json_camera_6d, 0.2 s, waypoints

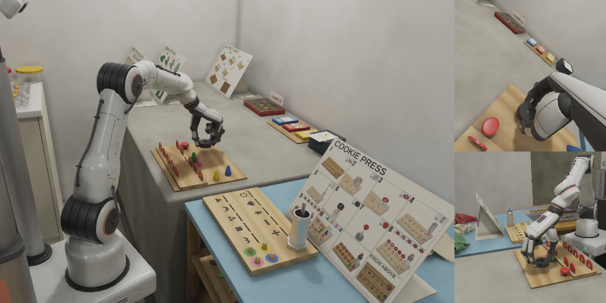R -92 -44 1548, -7 90 43, 86 -17 48, 47, tips 21 31 176, 34 100 178, 9 99 178, -14 59 81, -31 59 73. Base. Camera 1520, 6 -90 -44
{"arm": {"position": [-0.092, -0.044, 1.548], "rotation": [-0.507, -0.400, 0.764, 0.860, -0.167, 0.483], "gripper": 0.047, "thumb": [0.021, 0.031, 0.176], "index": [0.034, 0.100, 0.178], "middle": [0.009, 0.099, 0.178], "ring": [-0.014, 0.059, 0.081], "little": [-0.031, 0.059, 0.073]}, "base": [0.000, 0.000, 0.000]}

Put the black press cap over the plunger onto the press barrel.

{"arm": {"position": [-0.091, -0.046, 1.544], "rotation": [-0.507, -0.400, 0.764, 0.860, -0.167, 0.483], "gripper": 0.032, "thumb": [0.023, 0.046, 0.174], "index": [0.033, 0.092, 0.177], "middle": [0.009, 0.091, 0.176], "ring": [-0.014, 0.061, 0.079], "little": [-0.030, 0.059, 0.072]}, "base": [0.000, 0.000, 0.000]}
